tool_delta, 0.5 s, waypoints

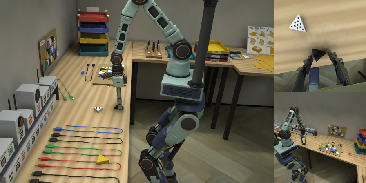R -55 753 1417, 10 99 0, -8 0 100, 64. Base. Camera 788, 3 43 90, 100 -7 0

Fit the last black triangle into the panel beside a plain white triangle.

R500500504499499499479 B500500500
